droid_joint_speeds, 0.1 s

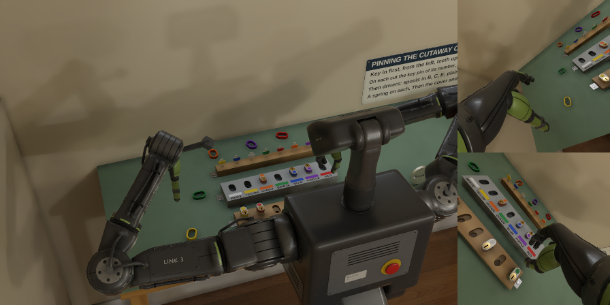R joints 123 49 -121 132 65 -56 73, 415 -132 903, 0 0 -100, 94 34 0, 30, tips 15 24 125, 23 69 126, 6 70 125, -10 41 66, -21 39 59. L joints 35 91 1 130 90 -88 40, 351 349 1030, 0 0 -100, -100 0 0, 96, tips 15 12 123, 24 -105 124, 6 -106 125, -10 -40 66, -21 -39 59. Torso joints 315. Base. Camera -745 488 1998, 75 -20 -63, -29 -96 -4

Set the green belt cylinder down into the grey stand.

[0.11, 0.37, -0.13, -0.15, 1.00, 0.70, -2.21, 0.69, 0.000, 0.000, 0.000, 0.000, 0.000, 0.000, 0.000, 0.000, 0.000, 0.000, 0.000, 0.000, 0.000, 0.000, 0.000, 0.08, 0.01, -0.09, 0.00, 0.01, 0.01, 0.00, 0.00, 0.000, 0.000, 0.000, 0.000, 0.000, 0.000, 0.000, 0.000, 0.000, 0.000, 0.000, 0.000, 0.000, 0.000, 0.000, -0.001, 0.000, 0.000, 0.00]
